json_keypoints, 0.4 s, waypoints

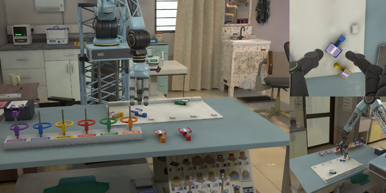R 639 55 97, 1 0 -100, 96 -28 1, 52, tips 0 -47 176, 30 122 159, 0 29 178, -30 124 157. Base. Camera 2092 -330 524, -93 26 -27, 27 96 -1
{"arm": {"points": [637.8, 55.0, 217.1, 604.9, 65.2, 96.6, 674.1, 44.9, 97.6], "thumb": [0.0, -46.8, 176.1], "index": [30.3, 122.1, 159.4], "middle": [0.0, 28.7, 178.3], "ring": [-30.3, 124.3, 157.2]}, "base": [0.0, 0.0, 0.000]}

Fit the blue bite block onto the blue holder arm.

{"arm": {"points": [642.1, 58.4, 218.0, 620.1, 52.5, 97.4, 669.3, 66.2, 98.6], "thumb": [0.0, -28.2, 176.2], "index": [30.3, 125.6, 156.0], "middle": [0.0, 24.7, 178.3], "ring": [-30.3, 124.6, 156.9]}}
